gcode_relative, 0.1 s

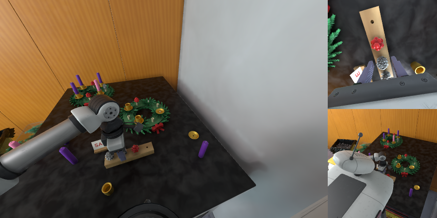R 545 54 52, -1 0 -100, -100 -3 1, 50. Base. Head -18 38. Camera 252 -27 470, 75 -25 -62, -31 -95 0

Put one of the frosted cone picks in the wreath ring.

G91 G1 X0.0 Y0.0 Z0.0 A0.0 B0.0 C0.0 S46.8
